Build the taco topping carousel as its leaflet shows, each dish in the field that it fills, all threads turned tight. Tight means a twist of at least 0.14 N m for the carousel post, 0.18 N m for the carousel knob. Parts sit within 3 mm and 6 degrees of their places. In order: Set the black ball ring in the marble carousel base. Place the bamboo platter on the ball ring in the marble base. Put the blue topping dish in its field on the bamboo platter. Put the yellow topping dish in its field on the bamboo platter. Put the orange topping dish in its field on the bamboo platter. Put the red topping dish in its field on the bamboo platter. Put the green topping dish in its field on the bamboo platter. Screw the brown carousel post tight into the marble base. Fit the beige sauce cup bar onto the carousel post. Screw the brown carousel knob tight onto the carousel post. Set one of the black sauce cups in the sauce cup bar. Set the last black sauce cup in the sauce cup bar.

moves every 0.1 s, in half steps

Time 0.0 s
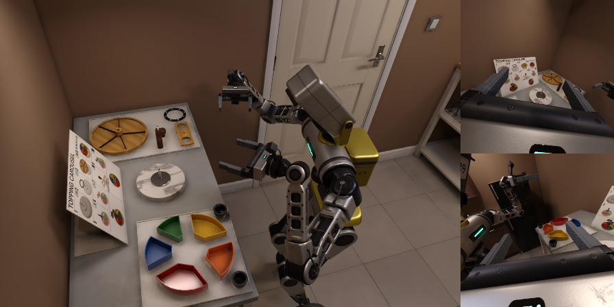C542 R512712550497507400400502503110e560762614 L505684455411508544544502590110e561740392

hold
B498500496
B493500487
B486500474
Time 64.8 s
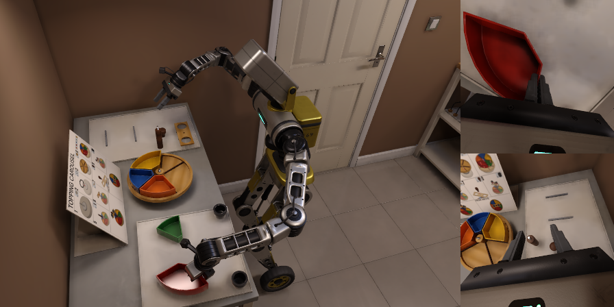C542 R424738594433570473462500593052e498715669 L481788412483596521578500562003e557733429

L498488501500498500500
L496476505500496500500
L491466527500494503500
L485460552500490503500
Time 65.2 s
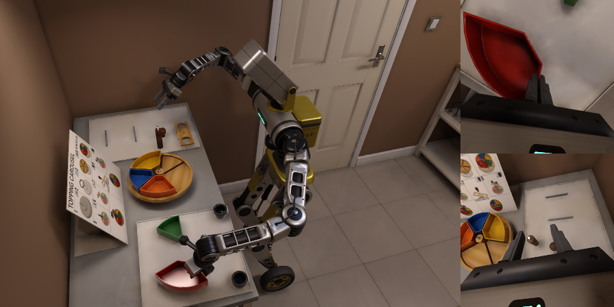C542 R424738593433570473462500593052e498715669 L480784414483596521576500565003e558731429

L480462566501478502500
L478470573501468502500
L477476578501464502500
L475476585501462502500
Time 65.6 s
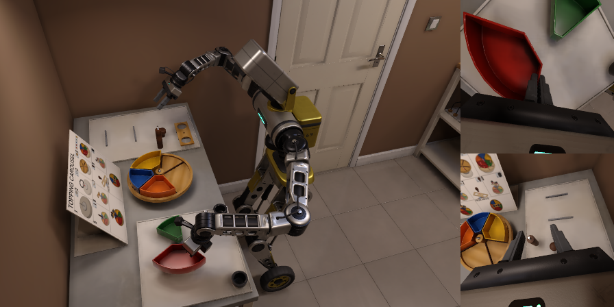C542 R424738593433570473462500593052e498715669 L476777430478596516561500580003e559730428

L474478591500462500500
L472478592500464500500
L472480592501464502500
L474480591501462502500
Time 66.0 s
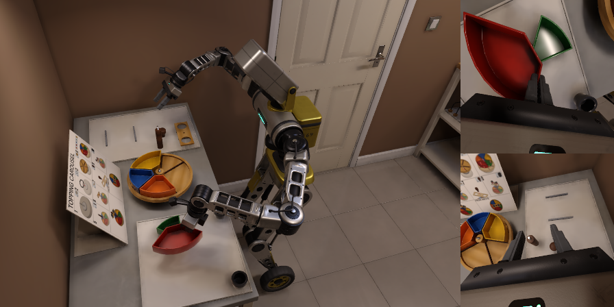C542 R424738594433570473462500593052e498715669 L470773451475596510535500593003e553731429

L474480588500462503500
L476480587500464503500e443496518
L476480587501464502500e436494524
L476478587500464500500e430498531
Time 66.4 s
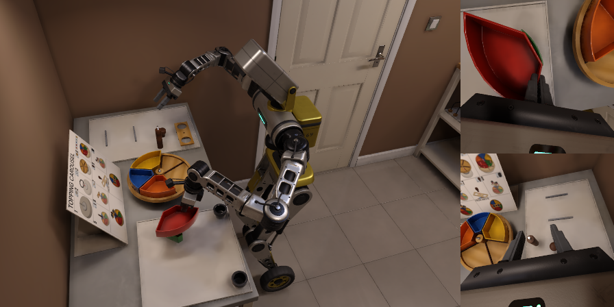C542 R424738593433570473462500593052e498715669 L464769470472596502508500600003e541730434

L476480587500462500500e424496539
L476480587501462502500
L476480587501464502500
L476478590500464500500
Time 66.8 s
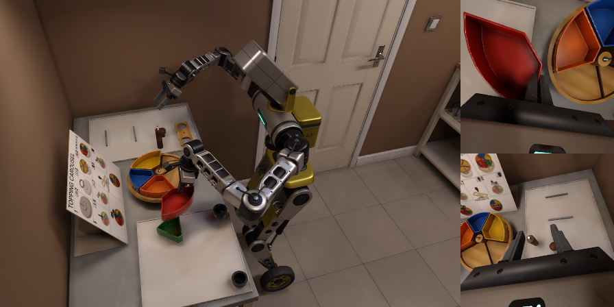C542 R424738594433570473462500593052e497715669 L459764490473596495479500598003e524729444

L475480592498462501500
L473478596498462501500e429468578
Re500498500 L475478598500464500500e435446583
L475480598500464500500e444446588
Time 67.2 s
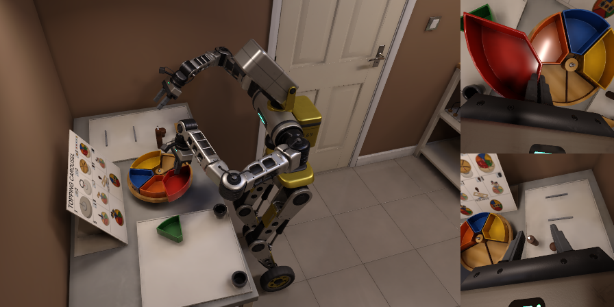C542 R424738593433570473462500593052e497715669 L453760511476596487452500588003e507722461

L476486594500464503500e454452591
L479494587500466503500e462462592
L482512572500478500500e473488576
L484528555500490500500
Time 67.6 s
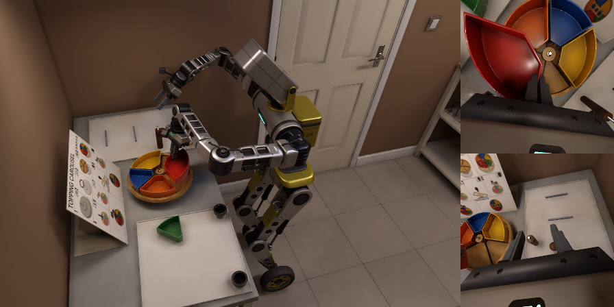C542 R424738594433570473462500593052e497715669 L448760530480596481432500574003e499715480

L490534530
L499528511
L501514502
hold
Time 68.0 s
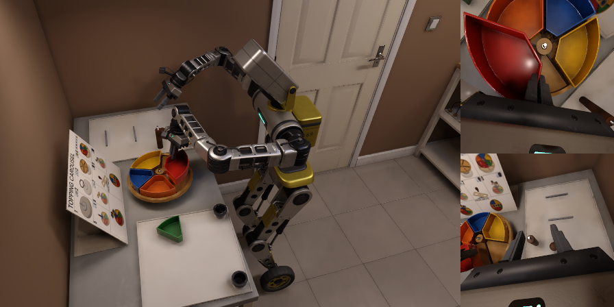C542 R424738593433570473462500593052e497715669 L447766534480596481431500573003e498718484

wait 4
L500500500
hold
L500498500499500498500
hold
hold
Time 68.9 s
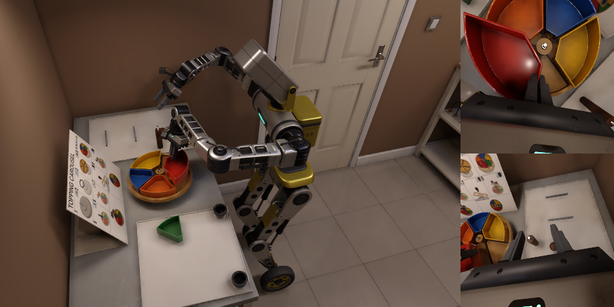C542 R424738594433570473462500593052e497715669 L447766534480596481431500573003e497718485

L503508500
L506520501498500501500
L506532501
L502538499
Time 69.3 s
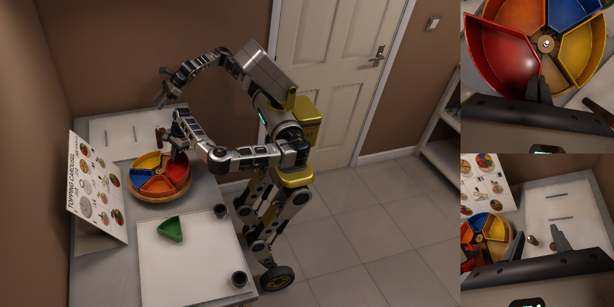C542 R424738594433570473462500593052e497715669 L448770534480596481431500573003e497721484

L500534500
L500524500
L500516500
L500512500
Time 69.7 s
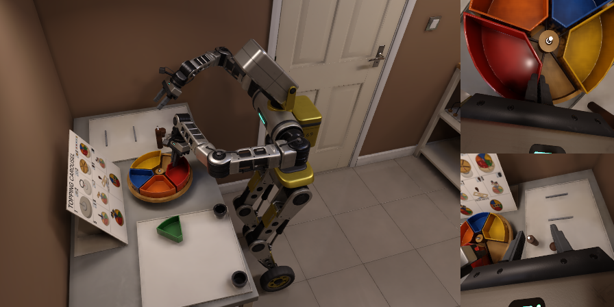C542 R424738594433570473462500593052e497715669 L448776534480596481431500573003e498724484

L500508500
hold
hold
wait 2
L500502500500500500510
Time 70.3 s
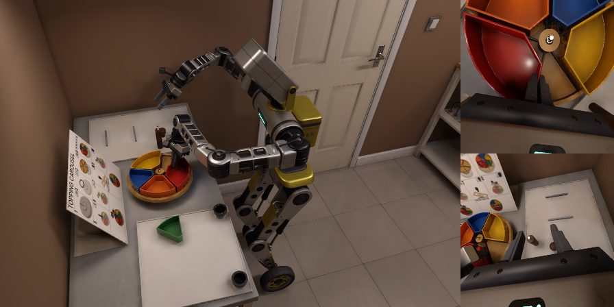C542 R424738594433570473462500593052e497715669 L448777534480596481431500573003e497724484

hold
L500500500
hold
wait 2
L500488500
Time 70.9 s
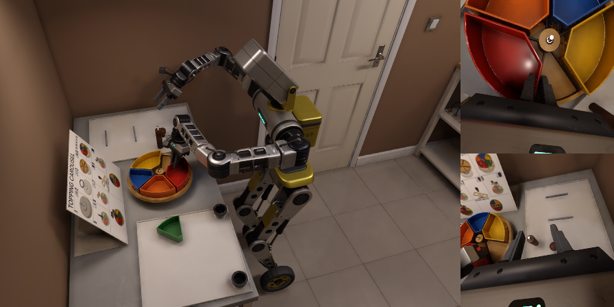C542 R424738594433570473462500593052e497715669 L448777534480596481431500573013e497724484

L500474500
L500458500
L500446497
L502452486498500501500
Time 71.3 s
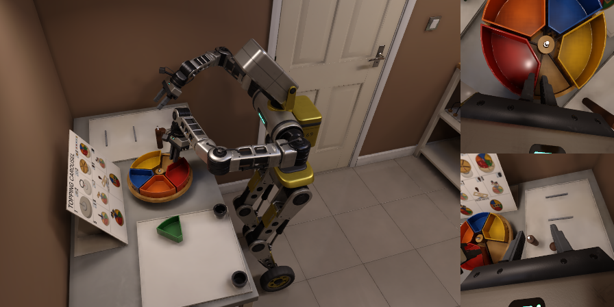C542 R424738594433570473462500593052e497715669 L448767534480596481431500573013e498720484

L503468468498502504500
L506482440496506505500
L508490415493510508503
L507496404492512509500
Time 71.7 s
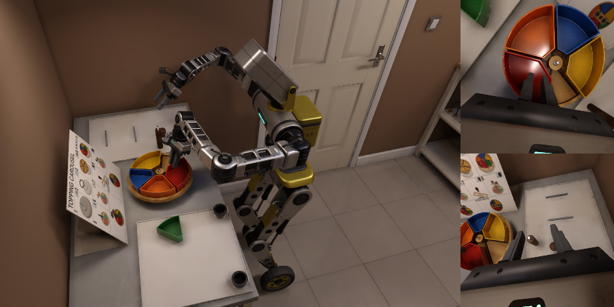C542 R424738594433570473462500593052e498715669 L449764519473594479436499577016e501717473

L509502400492512509500
L509504397490512510500
L509506397490512510500
L509508400493510510500
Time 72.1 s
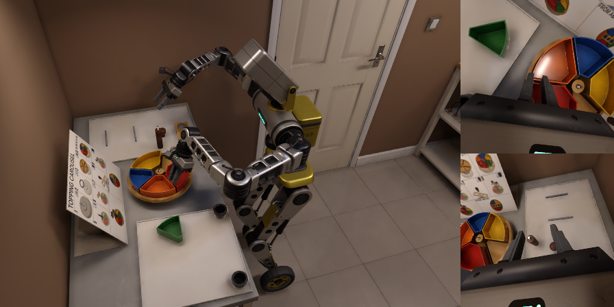C542 R424738594433570473462500593052e498715669 L451765496464590475443500582016e513718454

L509512400495510509504
L506516400493512510500
L505524405493510510500
L501538423496506505500
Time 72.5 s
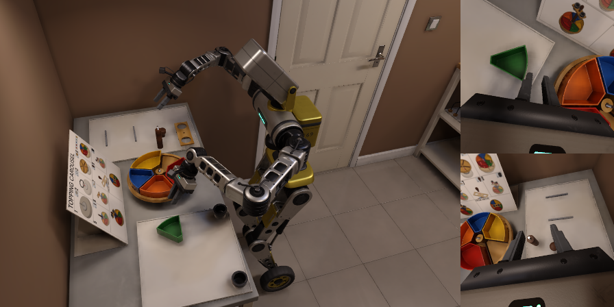C542 R424738593433570473462500593052e498715669 L452769475455586475450499586020e528721440

L498548441498502501500
L496544465e515512491
L496530488e502502499
L497514500e498504501
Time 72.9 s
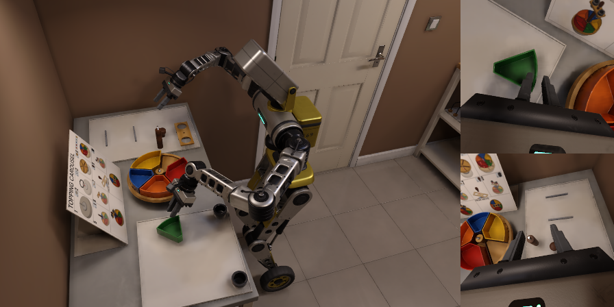C542 R424738594433570473462500593052e497715669 L452778469455586474450500587020e532724437

hold
hold
hold
hold
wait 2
